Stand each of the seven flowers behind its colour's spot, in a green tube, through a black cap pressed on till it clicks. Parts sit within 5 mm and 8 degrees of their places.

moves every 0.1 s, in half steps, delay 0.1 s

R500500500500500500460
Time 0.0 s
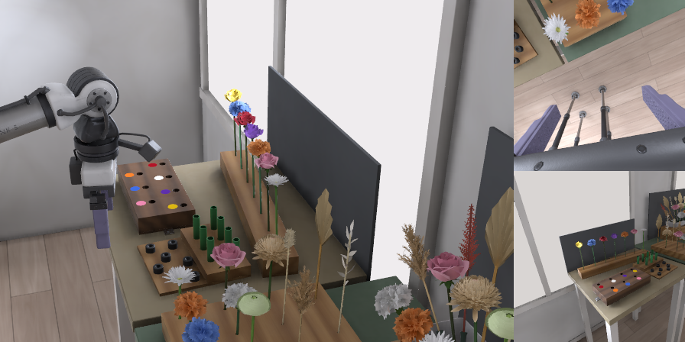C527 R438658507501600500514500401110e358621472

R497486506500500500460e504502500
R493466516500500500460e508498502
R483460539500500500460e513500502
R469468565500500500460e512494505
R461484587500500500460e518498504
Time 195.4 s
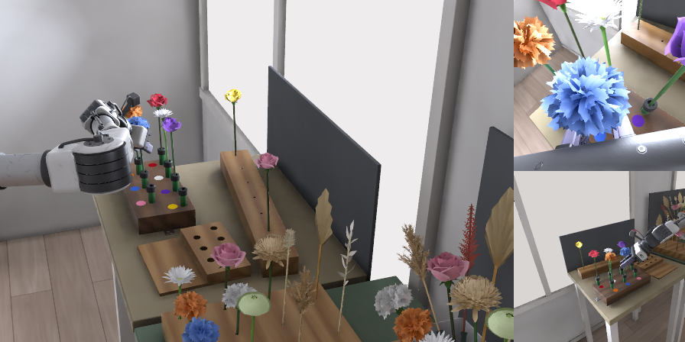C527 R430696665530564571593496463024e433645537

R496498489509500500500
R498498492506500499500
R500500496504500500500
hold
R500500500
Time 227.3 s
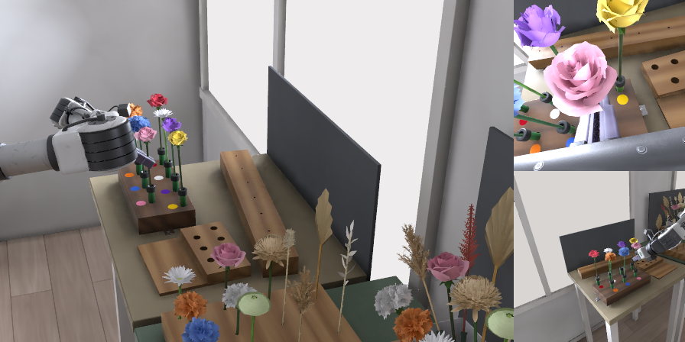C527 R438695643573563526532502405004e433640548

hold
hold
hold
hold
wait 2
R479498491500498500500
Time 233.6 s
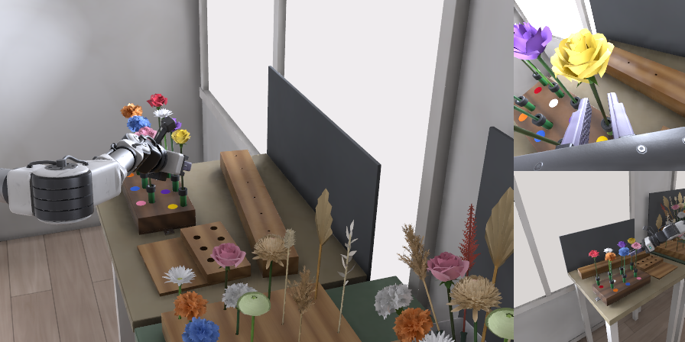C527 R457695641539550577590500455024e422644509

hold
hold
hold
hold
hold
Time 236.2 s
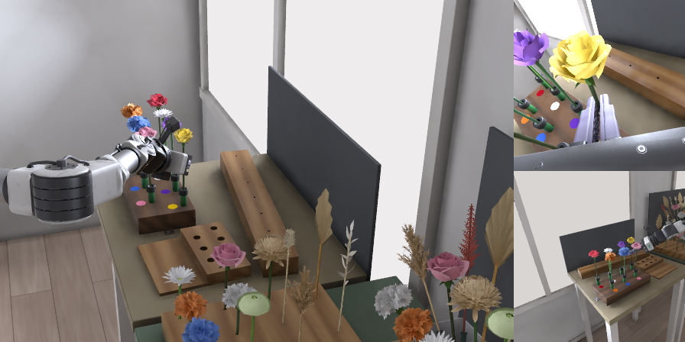C527 R458694641537548580590502457004e422645508

hold
hold
hold
hold
hold
R500500500503500501500
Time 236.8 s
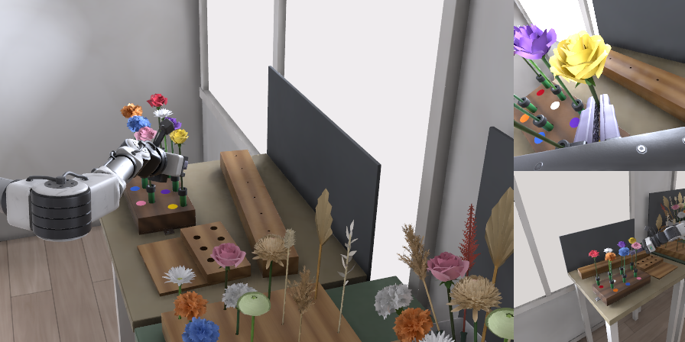C527 R457694641539545581590499457004e421650506

hold
R500502500
R500502500
hold
hold
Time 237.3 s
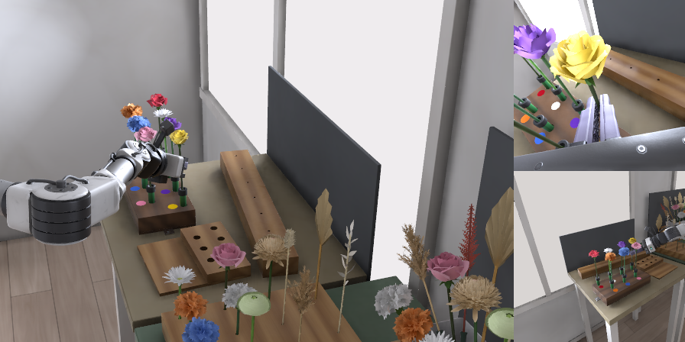C527 R457695641538544581590499457004e421651506

hold
hold
R501500497
hold
R500500500
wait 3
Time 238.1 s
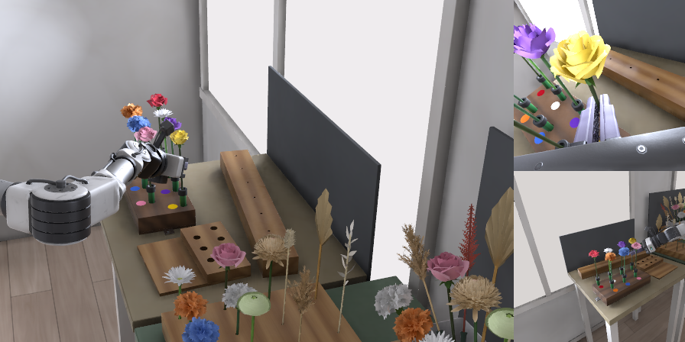C527 R457695641538544581590499457004e421651506

R500500500500500500520
hold
hold
hold
hold
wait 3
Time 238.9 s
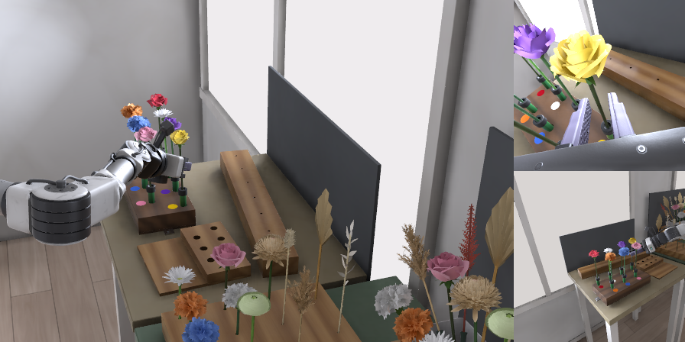C527 R457695641538544581590499457024e421651506

hold
hold
R499500498
R500500496503500501482
hold
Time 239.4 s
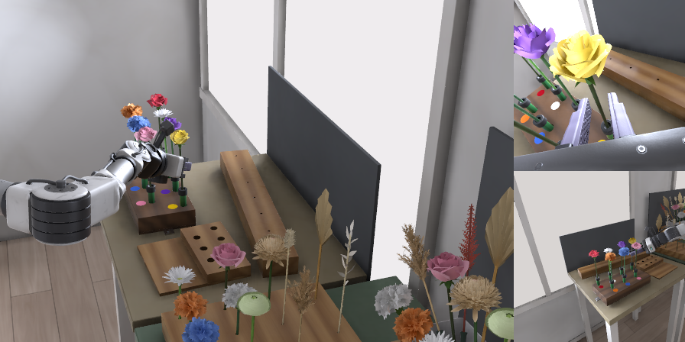C527 R457695641538544581590499457024e421651506

hold
hold
hold
hold
hold
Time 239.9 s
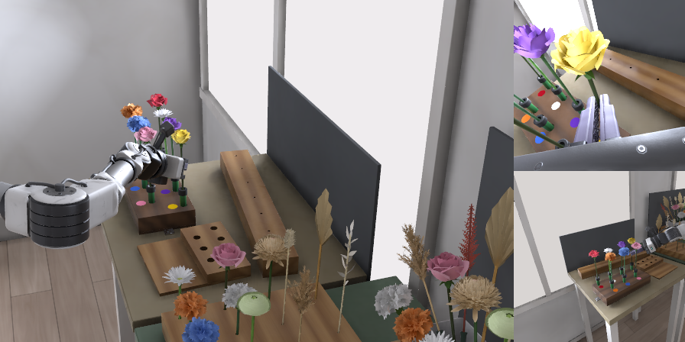C527 R457695640538543582590500457004e421652505

hold
R502498504498500501500
R502496508494500501500
R503498510494500501500
R503500510494500501500
R503500505496500502500
hold
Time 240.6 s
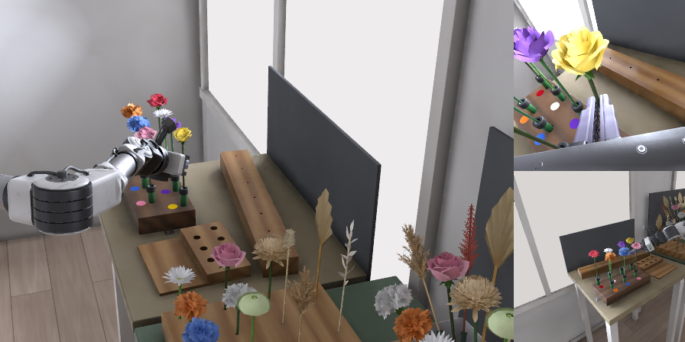C527 R458694642538546580590500457004e422647508

R498500496502500499500
R496500493504500498500
R497500490505500497500
R495500491505500497500
R496500493508500498500
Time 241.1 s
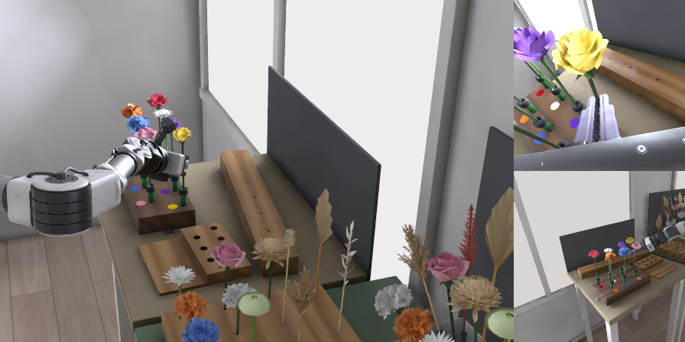C527 R457694641538546580590499457004e421649507

R496500493508500498500
hold
hold
R500500500
hold
hold
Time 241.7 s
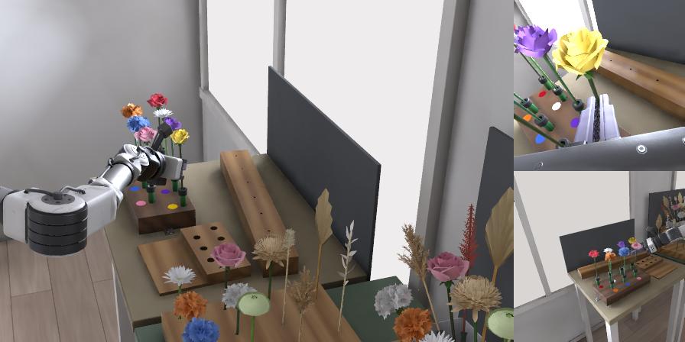C527 R457695639539541582590500457004e420655503

hold
R499502498
hold
R500502500
R500502500
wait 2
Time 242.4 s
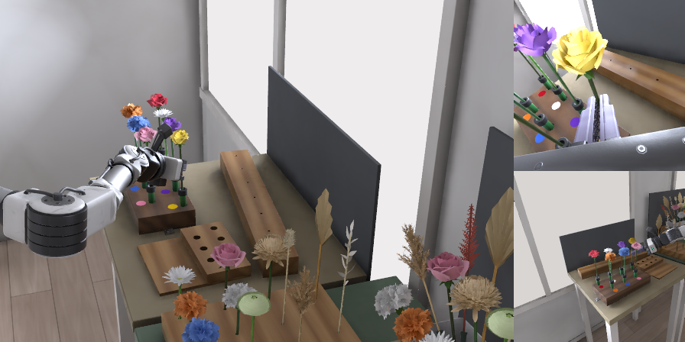C527 R457695639539541582590500457004e420656503

R500502500500500500520
hold
hold
hold
hold
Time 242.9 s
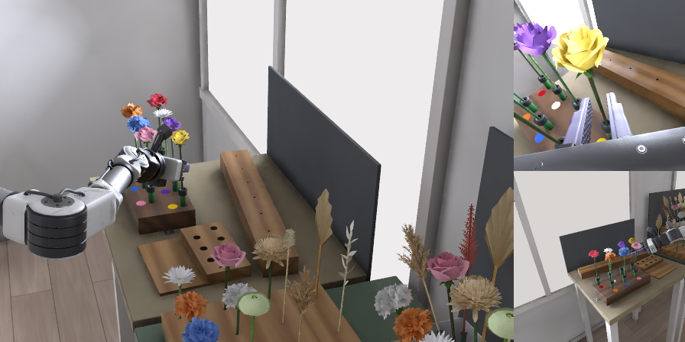C527 R457695639539541582590500457024e420656503

hold
hold
hold
hold
hold
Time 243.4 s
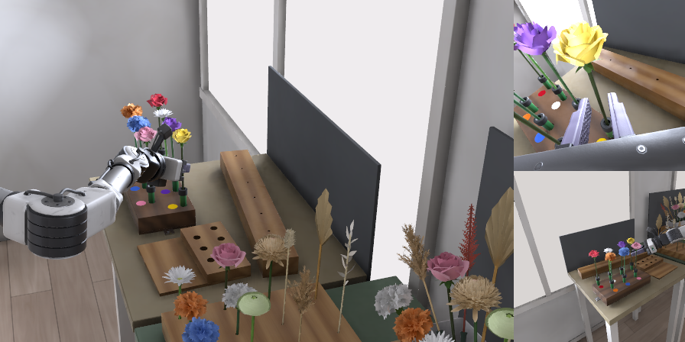C527 R457695639539541582590500457024e420656503

hold
hold
hold
hold
hold
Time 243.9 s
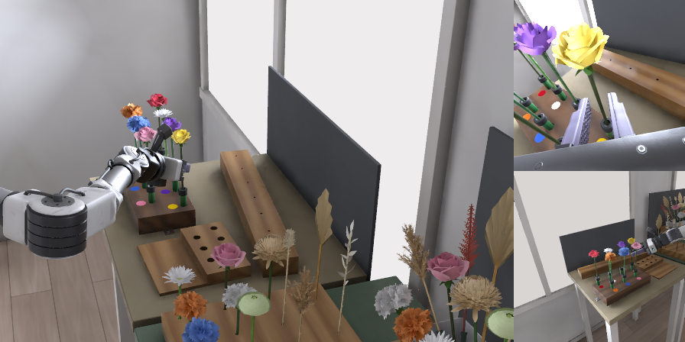C527 R457695639539541582590500457024e420656503

hold
hold
hold
hold
hold
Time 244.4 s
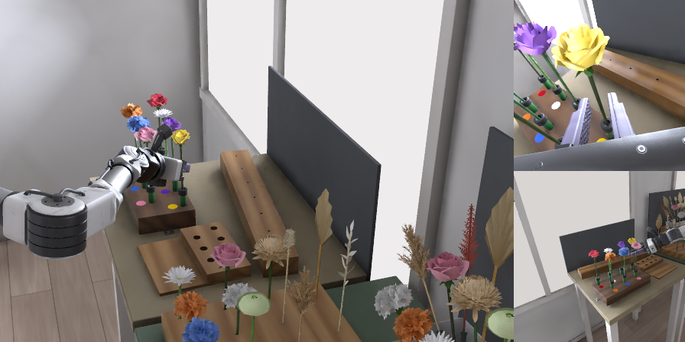C527 R457695639539541582590500457024e420656503

hold
hold
hold
hold
hold
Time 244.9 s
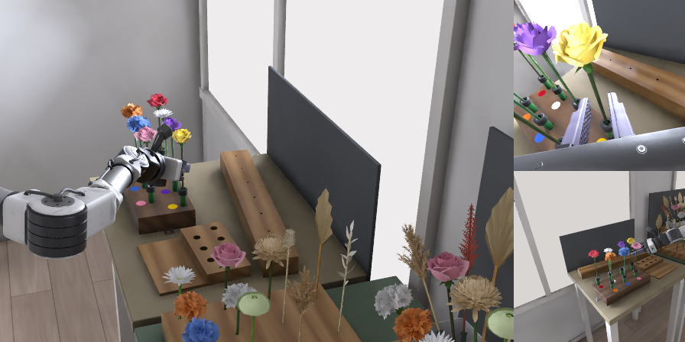C527 R457695639539541582590500457024e420656503

hold
hold
hold
hold
hold
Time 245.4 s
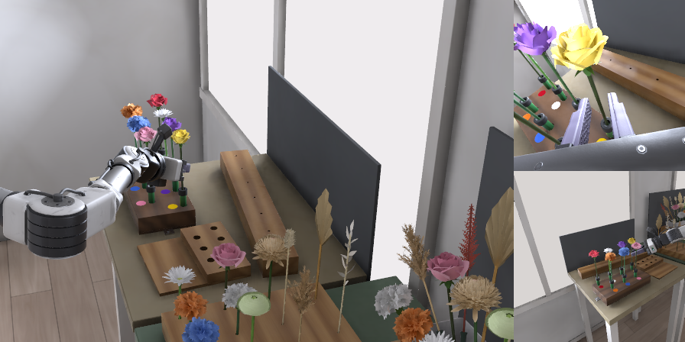C527 R457695639539541582590500457024e420656503

hold
hold
hold
hold
hold
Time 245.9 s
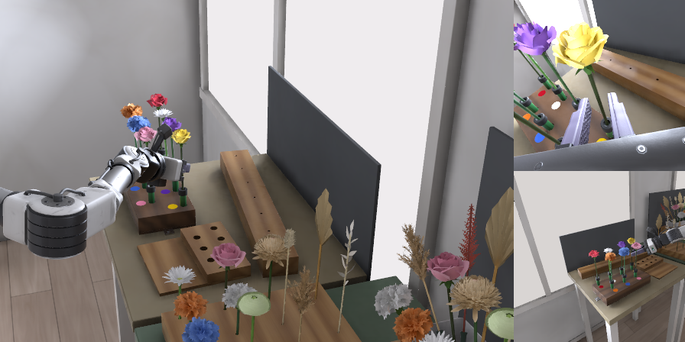C527 R457695639539541582590500457024e420656503

hold
hold
R489498476498502501500
R479498454495502503500e473466463
R476496449488506507500e475432475
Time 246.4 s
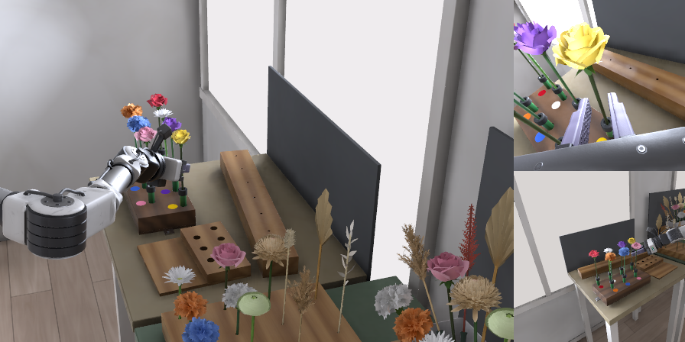C527 R456695638539542582590500457024e419656502

R479498461477510513500e487400501
R479500470470512516500e491376525
R480500472467512518500e490378535
R480498468467508518500e484400529
R480500463465504519500e484430520
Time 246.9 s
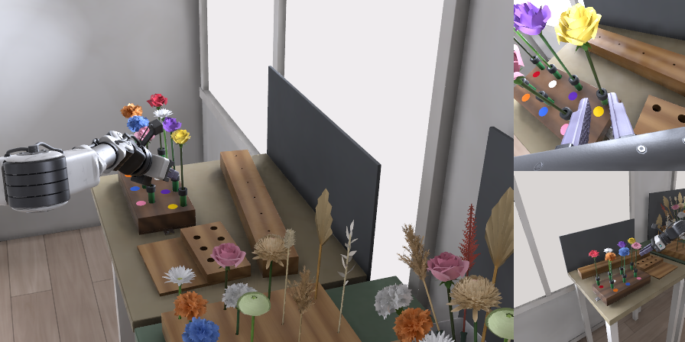C527 R450695628540561569586500450024e414631502

R481500458465500519500e486460508
R480500456465494519500e495494498
R481498453466492521500e504520491
R481496453466490521500e511534491
R483494452467490518500e511532496
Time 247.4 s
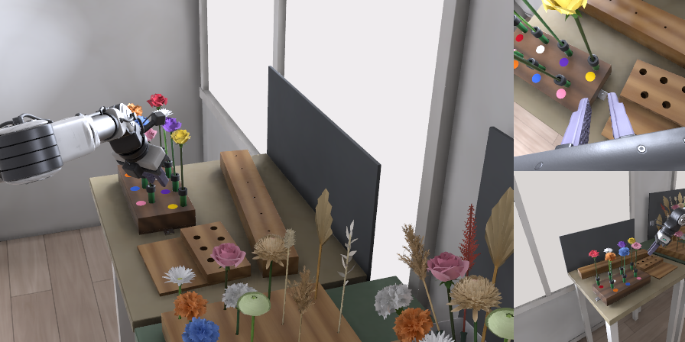C527 R445694617527584547587499451024e412624504

R482492451467490516536e509522500
R480490452475492512500e499506494
R481490458483496507500
R487496473
R496500489
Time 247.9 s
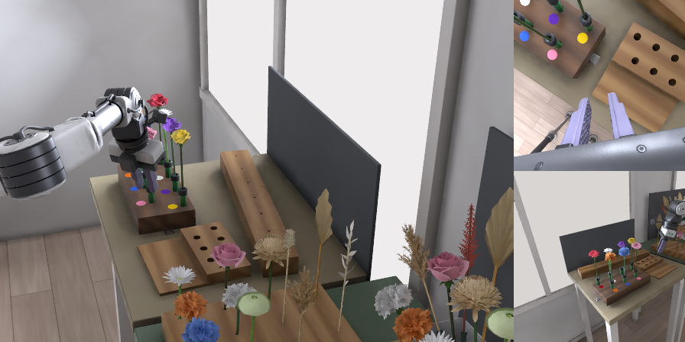C527 R440692605513595527591500458029e412628502

hold
hold
hold
hold
hold
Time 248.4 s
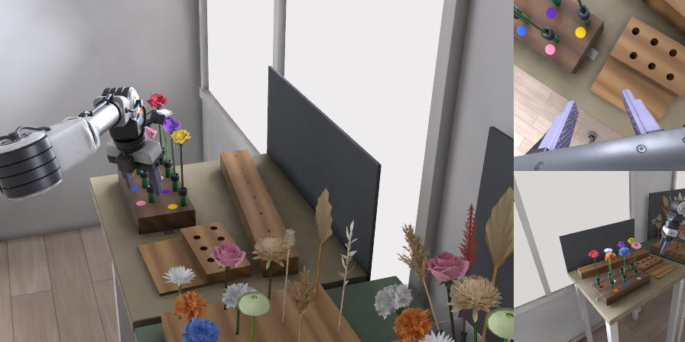C527 R439692604513596526591499457060e412627501

hold
hold
hold
hold
hold
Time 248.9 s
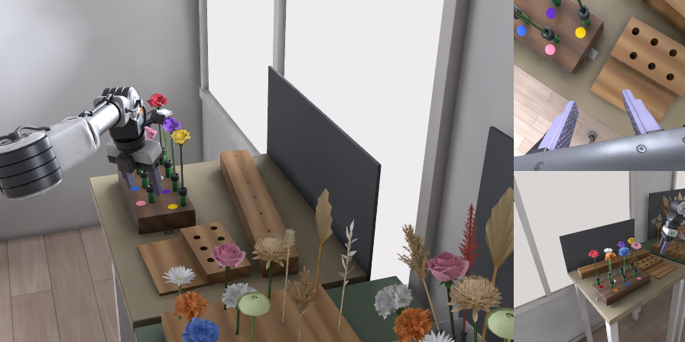C527 R440692604513596526590499457060e412627501

hold
hold
hold
hold
hold
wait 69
done
